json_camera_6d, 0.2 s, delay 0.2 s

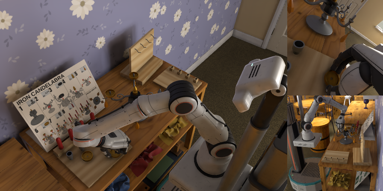R -140 273 1293, -1 70 71, 81 -41 41, 47, tips 21 33 176, 33 101 178, 9 101 178, -14 58 85, -30 58 77. Base. Camera 1154, 1 -69 -72
{"arm": {"position": [-0.140, 0.273, 1.293], "rotation": [-0.580, -0.582, 0.570, 0.815, -0.407, 0.413], "gripper": 0.047, "thumb": [0.021, 0.033, 0.176], "index": [0.033, 0.101, 0.178], "middle": [0.009, 0.101, 0.178], "ring": [-0.014, 0.058, 0.085], "little": [-0.030, 0.058, 0.077]}, "base": [0.000, 0.000, 0.000]}

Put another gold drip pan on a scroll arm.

{"arm": {"position": [-0.137, 0.246, 1.272], "rotation": [-0.576, -0.583, 0.572, 0.817, -0.404, 0.411], "gripper": 0.032, "thumb": [0.022, 0.043, 0.175], "index": [0.033, 0.097, 0.177], "middle": [0.009, 0.096, 0.176], "ring": [-0.015, 0.059, 0.080], "little": [-0.030, 0.059, 0.072]}, "base": [0.000, 0.000, 0.000]}
